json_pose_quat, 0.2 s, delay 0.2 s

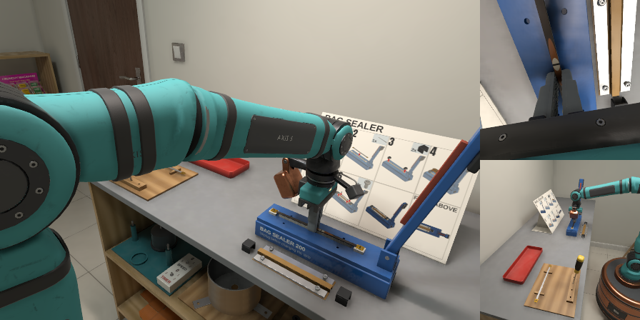R 570 -247 78, 0 0 -100, -96 28 0, 7. Base. Camera -42 -281 518, 85 32 -42, 36 -93 2
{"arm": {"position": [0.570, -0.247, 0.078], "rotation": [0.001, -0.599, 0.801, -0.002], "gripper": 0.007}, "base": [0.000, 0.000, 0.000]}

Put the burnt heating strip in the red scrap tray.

{"arm": {"position": [0.570, -0.247, 0.091], "gripper": 0.000}}
